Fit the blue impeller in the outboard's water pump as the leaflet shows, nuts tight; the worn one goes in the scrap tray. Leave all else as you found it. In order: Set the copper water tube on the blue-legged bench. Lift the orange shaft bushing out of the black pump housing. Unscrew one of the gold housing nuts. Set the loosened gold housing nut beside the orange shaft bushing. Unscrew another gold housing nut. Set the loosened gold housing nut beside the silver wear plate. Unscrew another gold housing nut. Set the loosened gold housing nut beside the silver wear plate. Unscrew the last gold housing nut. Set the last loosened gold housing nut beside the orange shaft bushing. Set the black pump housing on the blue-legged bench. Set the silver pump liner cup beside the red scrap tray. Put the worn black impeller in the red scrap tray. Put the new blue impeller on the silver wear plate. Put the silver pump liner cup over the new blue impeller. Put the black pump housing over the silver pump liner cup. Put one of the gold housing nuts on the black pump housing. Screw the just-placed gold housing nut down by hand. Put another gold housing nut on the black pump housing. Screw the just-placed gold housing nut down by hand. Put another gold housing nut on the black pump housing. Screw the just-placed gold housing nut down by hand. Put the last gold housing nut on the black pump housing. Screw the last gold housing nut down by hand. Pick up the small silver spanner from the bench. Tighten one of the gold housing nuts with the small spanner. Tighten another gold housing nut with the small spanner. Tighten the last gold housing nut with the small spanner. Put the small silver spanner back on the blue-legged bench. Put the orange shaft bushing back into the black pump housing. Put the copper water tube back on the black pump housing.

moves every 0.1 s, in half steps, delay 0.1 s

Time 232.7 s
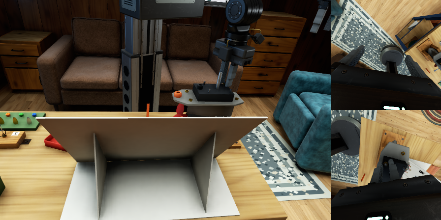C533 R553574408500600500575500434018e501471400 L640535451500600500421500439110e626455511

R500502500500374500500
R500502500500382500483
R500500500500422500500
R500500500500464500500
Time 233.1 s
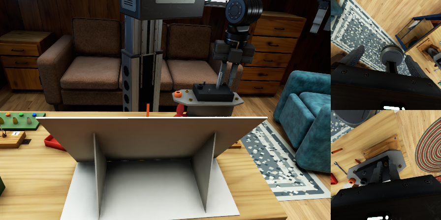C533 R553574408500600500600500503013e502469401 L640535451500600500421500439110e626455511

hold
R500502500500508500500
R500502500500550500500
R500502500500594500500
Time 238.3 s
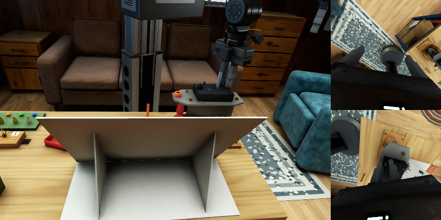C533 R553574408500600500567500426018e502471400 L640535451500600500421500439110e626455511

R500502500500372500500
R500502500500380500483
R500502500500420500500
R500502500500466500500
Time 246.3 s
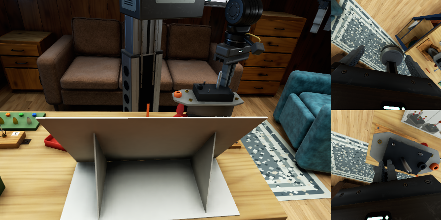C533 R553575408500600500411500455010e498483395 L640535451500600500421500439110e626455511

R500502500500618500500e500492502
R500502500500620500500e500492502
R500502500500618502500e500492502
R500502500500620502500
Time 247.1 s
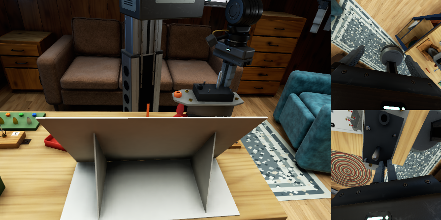C533 R553575408500600500461500592010e498484395 L640535451500600500421500439110e626455511

R500502500500612500500
R500502500500572500500
R500502500500532500500
hold
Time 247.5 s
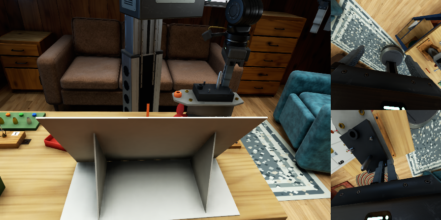C533 R553575408500600500512500599010e498484394 L640535451500600500421500439110e626455511

hold
hold
R500502500500500500510
R500502500500500500508
hold
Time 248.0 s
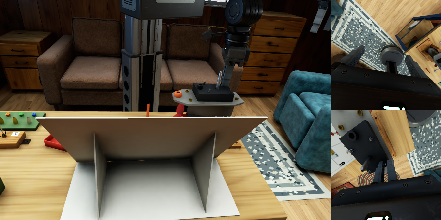C533 R553575408500600500513500599010e498484394 L640535451500600500421500439110e626455511

hold
hold
hold
R500484500500498500500
R500454500500492500500e495444510
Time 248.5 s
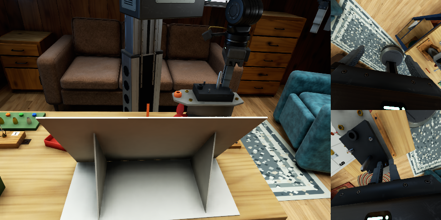C533 R553574408500600500512500599018e498484394 L640535451500600500421500439110e626455511

R502440498500466500500e493422517
R506450496500426500500e500426522
R509472491500396500500e503456516
R511488487500384500500
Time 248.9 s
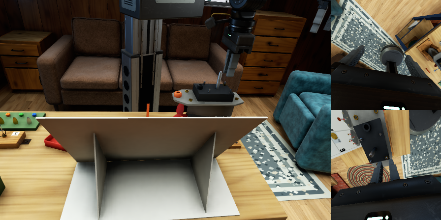C533 R554564407500600500470500596018e498472398 L640535451500600500421500439110e626455511

R511498487500382500500
R511500487500382500500
R511502489500382500500
R511502489500382500500e514472521
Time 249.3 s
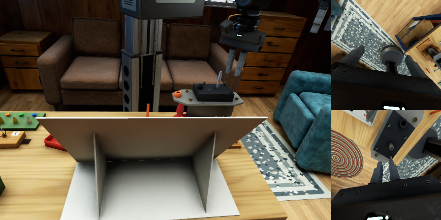C533 R556564404500600500410500544018e500469400 L640535451500600500421500439110e626455511

R511502489500382500500e516470525
R511502489500382500500e512474521
R511502489500382500500e507492510
R511502487500382498500e504498504
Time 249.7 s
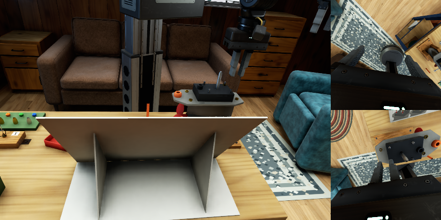C533 R558564403500600500403500476018e503465403 L640535451500600500421500439110e626455511

R511504487500380500500e504504502
R511506489500382500500e506508502
R511518491500382500500e508518497
R511536489500384500500e510526497
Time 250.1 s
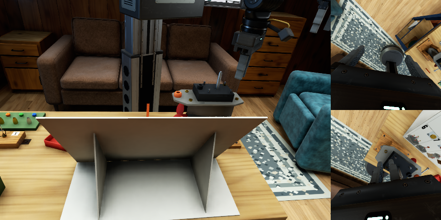C533 R561565400500600500460500408018e505468404 L640535451500600500421500439110e626455511

R509552489500402500500e512538493
R506564494500430500500e512544493
R504552496500462498500
R500530498
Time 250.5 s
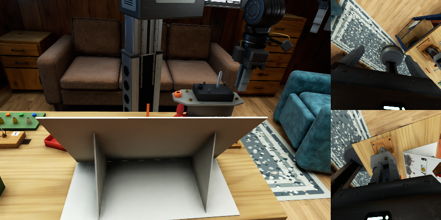C533 R562575398500600500511500401018e507477403 L640535451500600500421500439110e626455511

R500508500
R500502502500500500500
hold
R500502500
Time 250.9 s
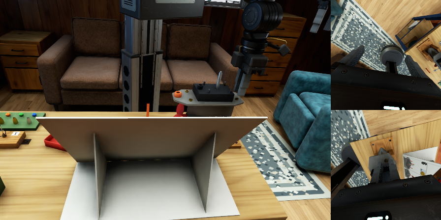C533 R562576398500600500513500401018e507477402 L640535451500600500421500439110e626455511

R500504500
R498514500500494500500
R498526500500490500500e500518494
R498530500e502524494
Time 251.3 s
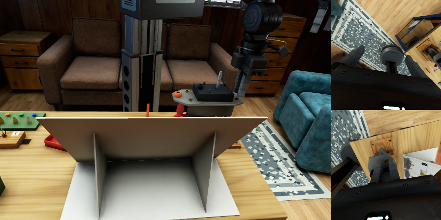C533 R562578398500600500516500401018e508479402 L640535451500600500421500439110e626455511

R500526498e497522492
R500516500
hold
hold
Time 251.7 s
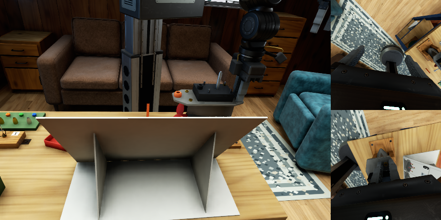C533 R562582398500600500517500401018e508483401 L640535451500600500421500439110e626455511

R498502500500500500483
hold
hold
R500502500
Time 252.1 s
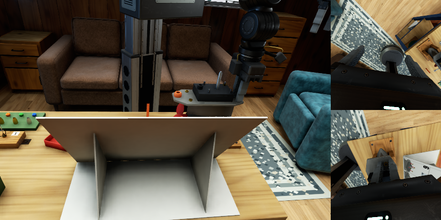C533 R562582398500600500517500401010e508483401 L640535451500600500421500439110e626455511

hold
hold
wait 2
R498474498500488500500
R494446498500470500500
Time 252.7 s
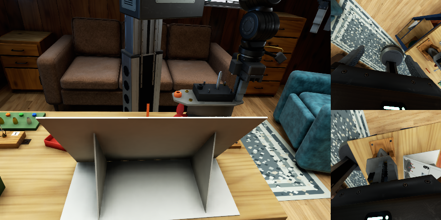C533 R562581398500600500517500402010e507481401 L640535451500600500421500439110e626455511

R490436495500438500500
R482448495500408500500e478446502
R479464492500392500500e476462496
R479480490500390500500e475476492
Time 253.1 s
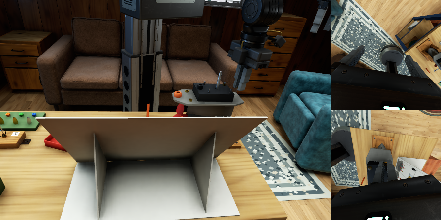C533 R560570397500600500561500421010e503472401 L640535451500600500421500439110e626455511

R479494490500388500500e482478495
R481504491500394500500
R486512495500412500500
R490520497500436502500
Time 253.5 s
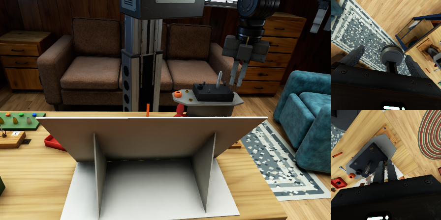C533 R556568395501600500598499483010e501468401 L640535451500600500421500439110e626455511

R494516498500466500500
R498508498500488500500
hold
R500502500500500500500
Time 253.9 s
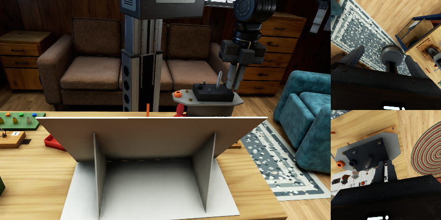C533 R555571395500600500600500504010e501469401 L640535451500600500421500439110e626455511

hold
R500504500
R498510500
R498512500
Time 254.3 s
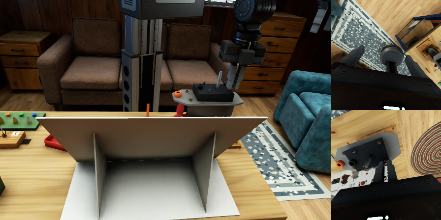C533 R555571395500600500600500504010e501469401 L640535451500600500421500439110e626455511

R498514500
R500514500
R500514500
R500510500
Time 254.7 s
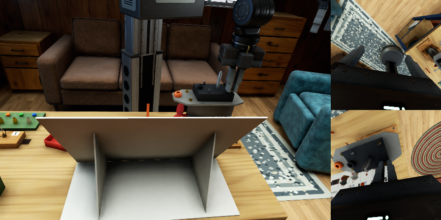C533 R555573395500600500600500504010e501470400 L640535451500600500421500439110e626455511

hold
hold
R500504500500546500500
R498506500500594500500e484532479
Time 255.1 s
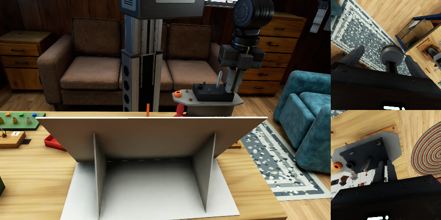C533 R555574395500600500600500495010e501471400 L640535451500600500421500439110e626455511

R498504500500622500500
R498504500500626500500
R498504500500626500500
R498504500500626500500
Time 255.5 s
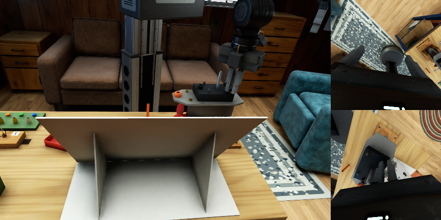C533 R554574395500600500563500423010e499479396 L640535451500600500421500439110e626455511

R498504500500626500500e491518491
R500504502500626500500
R500504502500626500500
R500504500500626500500e493516492
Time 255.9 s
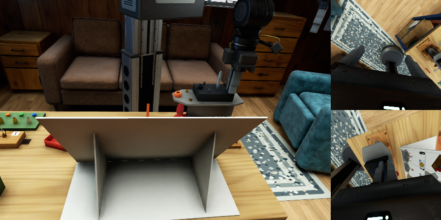C533 R554574395500600500484500401010e498483394 L640535451500600500421500439110e626455511

R500504500500626498500e498498498
R500504500500626500500e498494500
R500504500500624500500e500492502
R500504500500626500500
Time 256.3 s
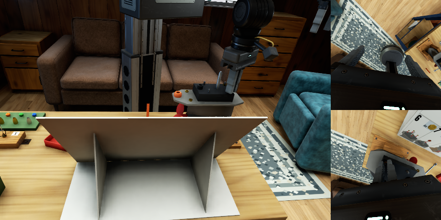C533 R554574395500600500415500448010e497484394 L640535451500600500421500439110e626455511

R500504500500624500500e500498500
R500504500500624500500e498494500
R500504500500624500500e502488504
R500504500500624500500
